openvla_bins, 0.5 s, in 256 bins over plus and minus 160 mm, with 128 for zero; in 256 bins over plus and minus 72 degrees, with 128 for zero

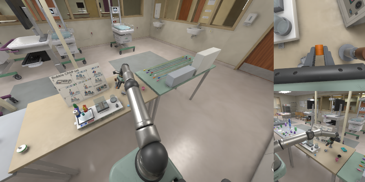R -200 -41 967, -39 85 36, -47 -52 71, 20. Base. Camera 706, 0 -72 -69

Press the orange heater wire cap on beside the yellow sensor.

90 123 49 94 175 138 0 128 128 128
